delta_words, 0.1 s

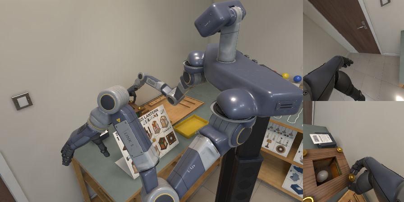R -192 752 1331, 1 100 0, -96 1 27, 28, tips 15 25 125, 24 68 125, 6 68 125, -10 42 63, -22 40 57. L -225 458 467, 0 100 0, 100 0 6, 96, tips 15 12 123, 21 -106 124, 4 -106 125, -13 -107 122, -28 -104 102. Base. Camera 963, -2 49 87, 100 4 0

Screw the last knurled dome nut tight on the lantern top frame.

R up 1 ccw 16 close 1t500501499i500500500m500500500r500499502l500500500 L right 0 B500500500
